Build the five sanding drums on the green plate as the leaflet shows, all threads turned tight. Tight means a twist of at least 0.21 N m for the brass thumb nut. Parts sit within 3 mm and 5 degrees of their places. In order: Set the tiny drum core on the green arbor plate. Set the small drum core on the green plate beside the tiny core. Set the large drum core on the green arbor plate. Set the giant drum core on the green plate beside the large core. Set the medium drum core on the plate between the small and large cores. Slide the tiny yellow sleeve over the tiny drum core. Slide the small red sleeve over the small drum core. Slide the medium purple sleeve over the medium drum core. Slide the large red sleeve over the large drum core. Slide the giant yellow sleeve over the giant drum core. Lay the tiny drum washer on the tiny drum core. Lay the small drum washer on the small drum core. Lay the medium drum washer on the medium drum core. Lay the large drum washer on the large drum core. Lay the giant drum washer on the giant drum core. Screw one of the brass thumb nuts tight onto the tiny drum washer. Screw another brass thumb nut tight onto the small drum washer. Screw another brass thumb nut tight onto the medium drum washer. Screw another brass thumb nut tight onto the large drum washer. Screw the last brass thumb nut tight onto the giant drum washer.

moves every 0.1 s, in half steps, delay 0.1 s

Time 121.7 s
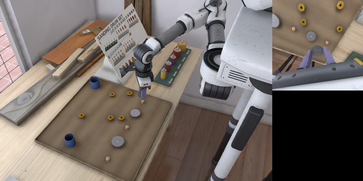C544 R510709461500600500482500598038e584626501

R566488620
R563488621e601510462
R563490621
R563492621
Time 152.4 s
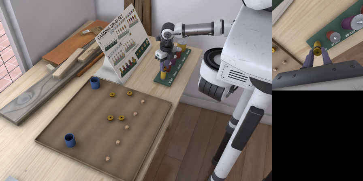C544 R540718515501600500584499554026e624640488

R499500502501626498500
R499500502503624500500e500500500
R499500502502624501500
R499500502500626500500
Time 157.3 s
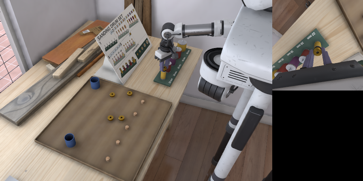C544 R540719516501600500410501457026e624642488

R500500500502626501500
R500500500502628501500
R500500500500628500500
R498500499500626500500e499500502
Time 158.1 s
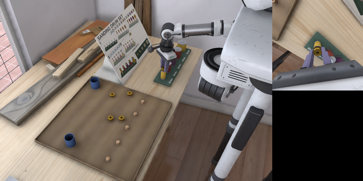C544 R541719516501600500466500594026e624641488

R499500502502626501500
R499500502502626501500
R499500502503626500500
R498500503503628500500
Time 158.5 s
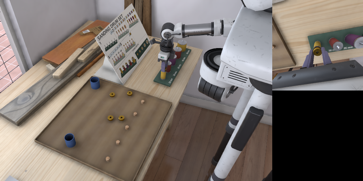C544 R541719515501600500560500580026e624640488

R498500503503628500500e499500502
R498500503503626500500
R499500502503626500500
R499500502503626500500
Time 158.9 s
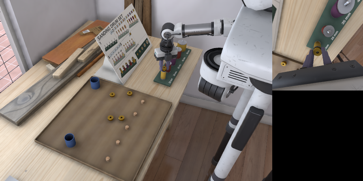C544 R540719515501600500600499504026e624640488

R499500502501628498500
R500500503500628500500
R500500503500626500500e500500500
R500500503500626500500
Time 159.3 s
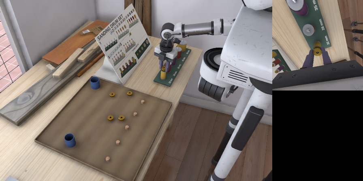C544 R540719515501600500566499425026e623639488

R500500503500620500510
R500500503500578500509
R502500501500532500500
hold
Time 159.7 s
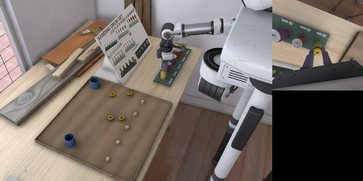C544 R540719515501600500507500400026e623638488

R500500500
hold
R500500500500492500500
R500500500500450500500
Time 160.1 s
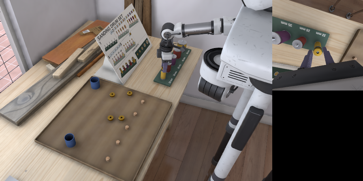C544 R540719516501600500505500400035e623638488

R500500500500406500500
R500500500500380500500
R500500500500374500500
R500500500500372500500e503510500
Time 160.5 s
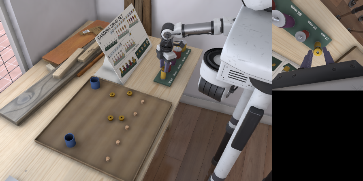C544 R540719516501600500555499416035e623638488

R500500500500374500500
R500500500500374500500
R500500500501374498500
R500500500500372500500
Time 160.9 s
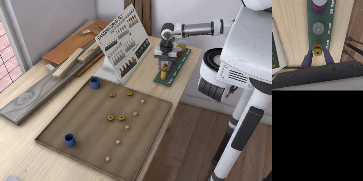C544 R540719516501600500600499501035e623640488

R500500500500372500500
R502500501500374500500
R500500500500374500500e503510500
R500500500500374500500
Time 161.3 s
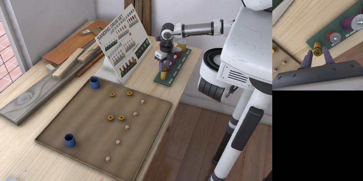C544 R540719516501600501563499578035e624641488

R500500500500374500500
R500500500500374500500
R500500500501372498500
R500500500501372498500
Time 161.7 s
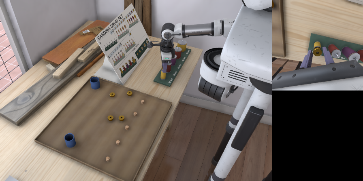C544 R540719516501600501479499598035e624641488

R500500500498374499500e503506500
R500500500498374499500
R499500502500374500500
R500500500500374500500
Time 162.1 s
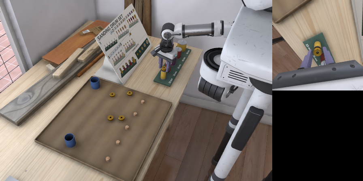C544 R540719516501600501411500546035e624642488

R500500500500374500500
R500500500498372499500
R500500500500372500500
R500500500500374500500e500506500
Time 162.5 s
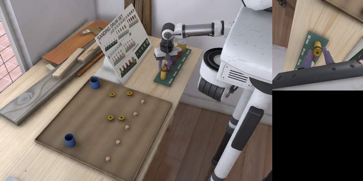C544 R540719516500600501405500470035e624642488

R500500500500382500482
R500500500501422498500
hold
hold
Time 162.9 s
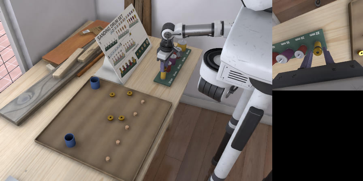C544 R540719516500600501453501412030e624642488

R500500500500500500500
hold
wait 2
R500500500500550500500
R500500500500598500500
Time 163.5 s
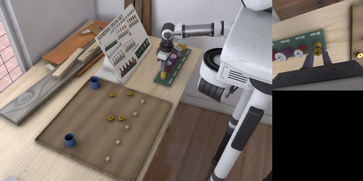C544 R540719516500600501452501412026e624642488

R500500500500624500500e503504500
R500500500500626500500
R500500500500628500500
R500500500502626501500
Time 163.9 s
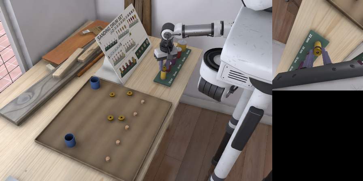C544 R540719516501600501401501489026e624642488

R500500500502626501500
R500500500502626501500
R498500499500628503500
R497500500502628501500e503504500
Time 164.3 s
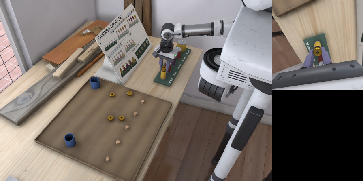C544 R541719516501600501429501570026e624641488

R497500500502626501500
R497500500502626501500
R499500502502626501500
R499500502502628501500
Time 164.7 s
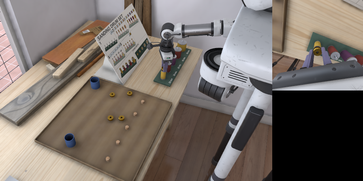C544 R541719515502600500498500600026e624641488

R499500502502628501500
R499500502503628500500e500500500
R499500502503626500500
R498500503503626500500
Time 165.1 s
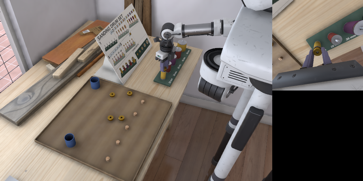C544 R540719515501600499577499564026e623641488

R498500503503626500500
R499500502503628500500
R499500502503628500500e500498500
R500500503501626498500
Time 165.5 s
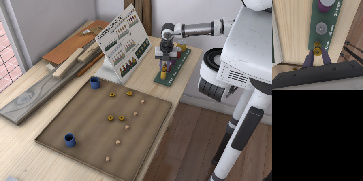C544 R540719515501600500598499481026e623640488

R500500503500626500500
R500500503500626500500
R500500503500628500500
R499500502500620500510e500498500
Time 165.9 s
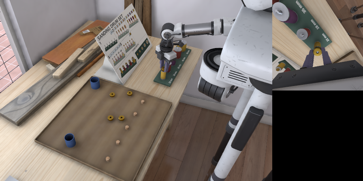C544 R540719515501600500538500408026e623639488

R499500502500578500509
R502500501500532500500
hold
hold
